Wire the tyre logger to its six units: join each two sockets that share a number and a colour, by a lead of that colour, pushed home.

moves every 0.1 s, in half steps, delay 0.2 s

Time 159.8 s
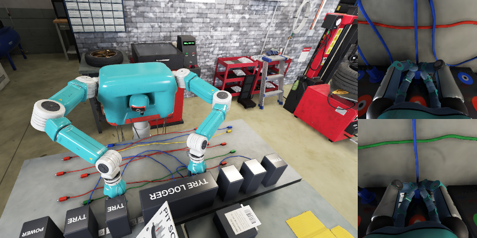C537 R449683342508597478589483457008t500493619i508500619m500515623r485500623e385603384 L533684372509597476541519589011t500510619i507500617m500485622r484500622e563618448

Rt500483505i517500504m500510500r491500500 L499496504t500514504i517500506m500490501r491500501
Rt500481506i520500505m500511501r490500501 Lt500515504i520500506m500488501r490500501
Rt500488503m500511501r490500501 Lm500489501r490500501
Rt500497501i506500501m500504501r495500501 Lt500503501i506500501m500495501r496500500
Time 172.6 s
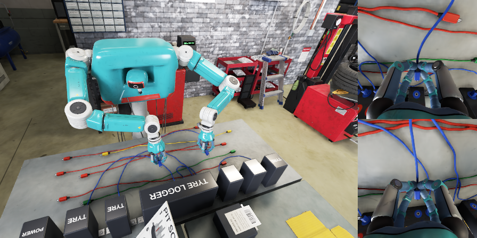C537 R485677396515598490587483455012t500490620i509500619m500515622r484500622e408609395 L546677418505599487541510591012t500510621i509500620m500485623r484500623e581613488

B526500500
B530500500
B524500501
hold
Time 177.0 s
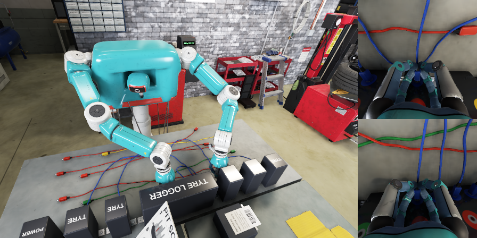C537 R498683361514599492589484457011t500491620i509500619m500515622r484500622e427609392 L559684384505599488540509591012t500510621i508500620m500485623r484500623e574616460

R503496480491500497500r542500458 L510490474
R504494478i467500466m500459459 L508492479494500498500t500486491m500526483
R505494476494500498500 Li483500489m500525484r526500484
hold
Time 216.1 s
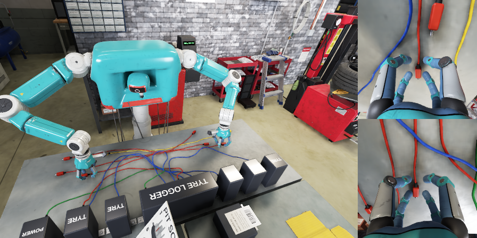C537 R401689381494600498464496407036t500475623i525500623m500525623r476500623e339608396 L576689443507600502412505548037t500525623i525500624m500475623r475500623e589613510

R499502502
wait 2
R499500502t500509500i492500500m500492500r509500500 L499500502t500492500i491500500m500508500r508500500
R500498504500498500500t500505499i496500499m500496499r504500499 L499498502t500489500i488500500m500512500r512500500
Rt500509496i487500495m500487495r513500494 Li491500500m500509500r509500500
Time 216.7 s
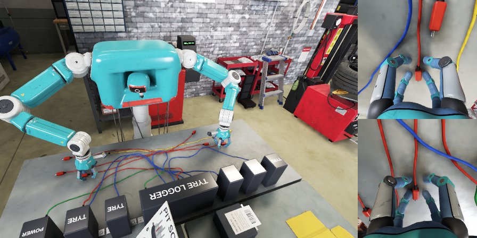C537 R401690381494600497464495407036t500476623i524500623m500525623r476500623e339609396 L576690443507600502412505548037t500525623i524500623m500475623r475500623e589614510

R499496504t500513493i480500490m500480490r520500489 Lt500495498i491500496m500509496r510500496
Rt500513494i480500490m500480490r520500490 Lt500492495i486500492m500515492r516500491
Ri487500494 Lt500489493i482500488m500520488r521500487
Ri491500496 Lt500490495i485500491m500520489r521500488
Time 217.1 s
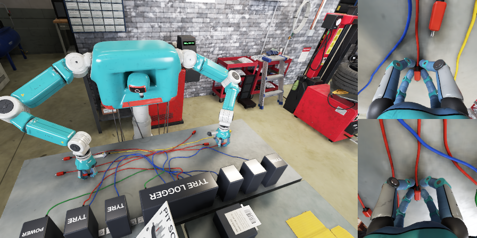C537 R401690382494600497465496406017t500486620i512500619m500516621r484500621e339609396 L576690443507600502412505548018t500514623i514500623m500483623r483500624e589614510

Ri491500495m500482491r518500491
Rt500506497
R501480496500496500500i490500495r519500490 L501480496500504500500
R503458491500492500500 L503456491500508500500
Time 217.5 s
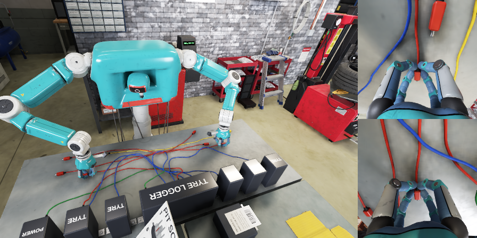C537 R401690382494600497465495406013t500489619i508500618m500516621r484500621e339609396 L576690444507600502412505548013t500511620i509500619m500485622r484500622e589614510

R508436484499484502500t500507497 L499434480501516498500
R516426480499476502500i490500494m500481490 L490422471501524498500
R525436479499470502500i489500494r520500490 L477434464501532498500
R532456484499466502500t500507496 L463454461501536498500m500520489
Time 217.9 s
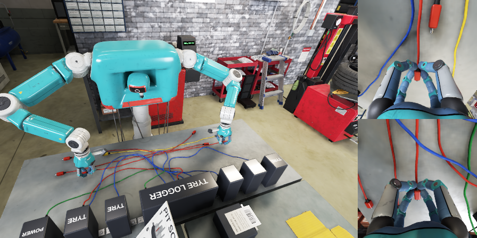C537 R402682380494600497471495404012t500490619i508500619m500516622r484500622e339605395 L576682441507600502416505553013t500511620i508500619m500485622r484500622e590610509

R535470487500464500500 L453472459500538500500
R536478490500464500500t500508496m500480489r521500489 L449480458500538500500
R535484492497464501500i488500493 L449486460499538497500
R535486492497462501500 L446488461499538497500
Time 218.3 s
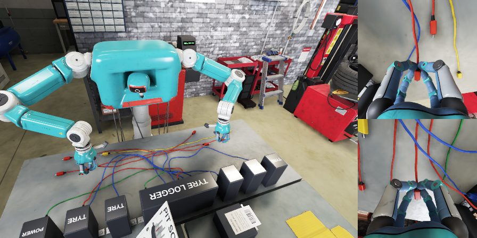C537 R409672376494600495495495400012t500490620i508500619m500515622r484500622e343600390 L569672433508600500432506573013t500511620i508500619m500485622r484500623e591609500

R536488490497462501500 L446490461499538497500
R538490490497464501500t500508495m500479489 L444490460500538500500
R537490492498464499500 L446492461500538500500
R535492492498464499500 L446492461498536499500
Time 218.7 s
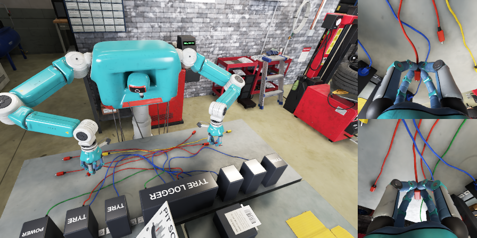C537 R416669373495600492523493403012t500490620i508500619m500516622r485500623e349600386 L558669424510599497456507589013t500511620i508500619m500485622r484500623e588613489

R535492492498464499500e532492484 L446492461499536497500
R535490492497464501500r522500488 L446490461499538497500
R537490492497464501500 L446490461498538499500
R537492492498464499500 L446492461498538499500
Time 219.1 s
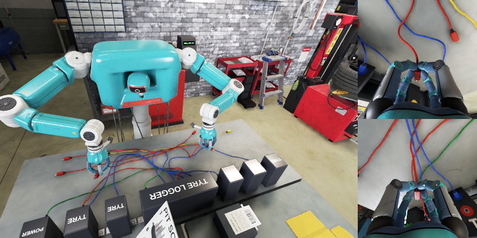C537 R424668371497599489548492413012t500490620i508500619m500515623r485500623e356600383 L546668415509599494482508598013t500511620i508500619m500485622r484500623e584615477

R536492490498462499500t500506497m500479488 L446492461498538499500
R536492488498462499500t500504498m500480488r521500488 L447492459498538499500
R537496486498464499500t500501500i494500496m500485492r516500492 L450494456498538499500
R537498480498464499500 L456496452498538499500
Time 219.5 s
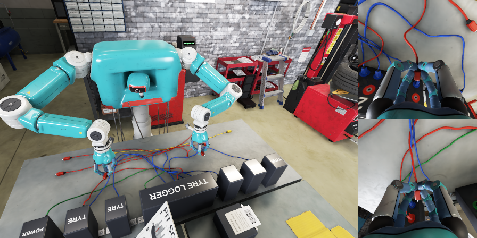C537 R432667369500599487570491429008t500494618i507500619m500515623r485500623e362599380 L535667406508599491511509599013t500511620i508500619m500485622r484500623e578616466

R533504469498470499500 L472504449498532499500t500491495
R526510458498478499500i494500497 L494512447498522499500
R520510458500488500500 L509512452498514499500
R515506465500494500500 L513506460497508501500
